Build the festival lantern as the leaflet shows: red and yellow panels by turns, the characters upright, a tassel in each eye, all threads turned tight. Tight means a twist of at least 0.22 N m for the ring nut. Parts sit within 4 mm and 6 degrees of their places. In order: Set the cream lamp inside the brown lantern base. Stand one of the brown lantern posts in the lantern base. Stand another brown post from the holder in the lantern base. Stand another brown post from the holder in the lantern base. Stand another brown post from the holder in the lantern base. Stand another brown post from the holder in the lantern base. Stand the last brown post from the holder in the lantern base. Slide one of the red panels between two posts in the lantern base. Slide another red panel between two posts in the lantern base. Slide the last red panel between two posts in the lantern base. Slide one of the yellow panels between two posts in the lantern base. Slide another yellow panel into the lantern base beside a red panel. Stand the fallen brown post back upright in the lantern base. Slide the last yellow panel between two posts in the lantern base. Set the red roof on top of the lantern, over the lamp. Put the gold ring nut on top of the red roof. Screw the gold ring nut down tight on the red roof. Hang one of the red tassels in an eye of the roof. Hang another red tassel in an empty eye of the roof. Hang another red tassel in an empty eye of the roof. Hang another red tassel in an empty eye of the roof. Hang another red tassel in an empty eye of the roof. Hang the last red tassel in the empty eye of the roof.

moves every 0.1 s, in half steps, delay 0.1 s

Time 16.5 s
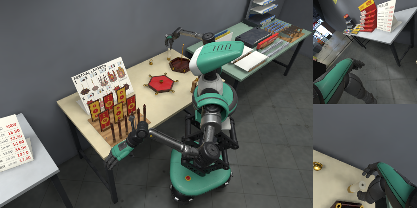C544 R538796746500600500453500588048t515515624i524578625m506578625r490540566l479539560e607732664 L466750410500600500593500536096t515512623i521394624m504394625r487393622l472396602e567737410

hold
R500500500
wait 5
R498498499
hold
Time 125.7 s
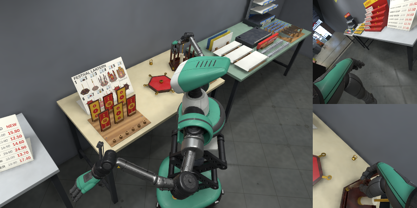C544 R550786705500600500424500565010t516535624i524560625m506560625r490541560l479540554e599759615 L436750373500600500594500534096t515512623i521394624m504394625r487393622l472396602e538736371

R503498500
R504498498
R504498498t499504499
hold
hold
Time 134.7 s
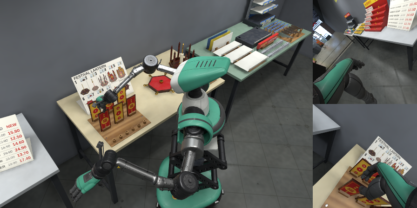C544 R422783524496600505435494575021t515529624i524565625m506565625r490541566l479539560e497722566 L437750372500600500594500534096t515512623i521394624m504394625r487393622l472396602e538736371

R502538501e497512498
R500522500
R500508500
hold
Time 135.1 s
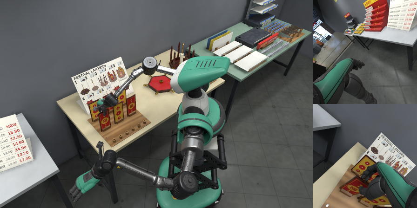C544 R422790524496600505435494575021t515529624i524565625m506565625r490541566l479539560e497725566 L436750373500600500594500534096t515512623i521394624m504394625r487393622l472396602e538736371

Rt500502500i500498500m500498500
Rt500505500i500496500m500495500
Ri500496500
Rt500504500i500496500m500495500
Rt500504500i500496500m500495500
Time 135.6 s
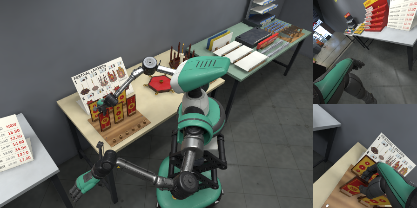C544 R422790524496600505435494575014t515533624i524561625m506561625r490541566l479539560e497725566 L436750373500600500594500534096t515512623i521394624m504394625r487393622l472396602e538736371

Ri500495500m500495500
Rt500504500i500495500m500495500
Rt500504500i500495500m500495500
Rt500499500i500495500m500500499
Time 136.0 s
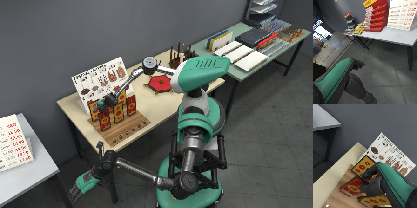C544 R422790524496600505435494575005t515536624i524557625m506556625r490541566l479539560e497725566 L436750372500600500594500534096t515512623i521394624m504394625r487393622l472396602e538736371

Rt500503499i500499499m500499499
Rt500508497i499498498m500497498r500500498l500500499
Rt501513496i499497498m500495498r500500497l501500497
Ri499496498m499494498r500500497
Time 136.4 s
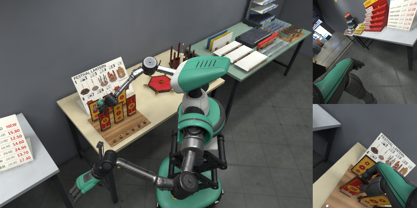C544 R422790524496600505435494575004t515536625i524554625m506555625r490541566l478539560e497725566 L436750372500600500594500534096t515512623i521394624m504394625r487393622l472396602e538736371

Rr500500497l501501497
Ri499495498r500500497
Rr500500497l500500498
Rr500500497l500500498
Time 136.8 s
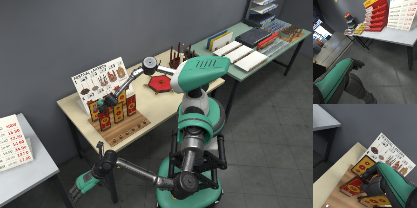C544 R422790524496600505435494575002t515538624i524554625m506554625r490540562l479540556e497725566 L436750372500600500594500534096t515512623i521394624m504394625r487393622l472396602e538736371

R502494501
R502472501r500501497l500501498
R502448504
R510442523500498500500
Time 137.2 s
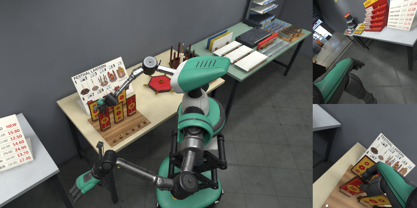C544 R422788525496600505435494575002t515537624i524554625m506554625r490541559l479540553e497724566 L436750373500600500594500534096t515512623i521394624m504394625r487393622l472396602e538736371

R520454549500496500500m500494497r500501498l500501498
R530466575500496500500
R542476589500496500500e543476590 Le499500502
R551484594500496500500r499501499e554478596
